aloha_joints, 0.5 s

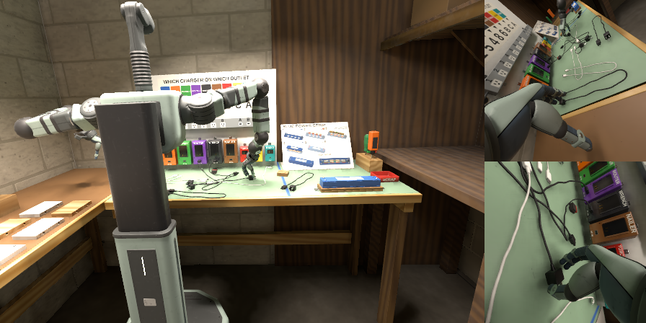R joints 121 49 -24 115 -39 16 -103, 382 -382 30, 16 -20 -97, 79 61 0, 40, tips 12 13 104, 20 66 105, 6 66 105, -9 34 55. L joints 140 103 52 112 79 -24 -137, 333 381 174, 0 -1 -100, -43 90 -1, 81, tips 13 10 103, 18 -89 104, 3 -90 105, -11 -90 102. Torso joints 827. Base. Camera -905 -416 447, 97 6 -25, 4 -100 -5
[2.443, 1.796, 0.906, 1.961, 1.382, -0.415, -2.390, 1.00, 0.013, 0.010, 0.103, 0.018, -0.089, 0.104, 0.003, -0.090, 0.105, -0.011, -0.090, 0.102, 2.110, 0.849, -0.415, 2.010, -0.678, 0.272, -1.800, 0.50, 0.012, 0.013, 0.104, 0.020, 0.066, 0.105, 0.006, 0.066, 0.105, -0.009, 0.034, 0.055, 0.827, 0.000, 0.000, 0.000]

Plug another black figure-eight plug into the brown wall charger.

[2.443, 1.796, 0.906, 1.962, 1.382, -0.415, -2.390, 1.00, 0.013, 0.010, 0.103, 0.018, -0.089, 0.104, 0.003, -0.089, 0.105, -0.011, -0.090, 0.102, 2.291, 0.774, -0.553, 2.105, -0.678, 0.236, -1.763, 0.50, 0.013, 0.013, 0.104, 0.020, 0.065, 0.105, 0.006, 0.065, 0.105, -0.009, 0.034, 0.055, 0.827, 0.000, 0.000, 0.000]
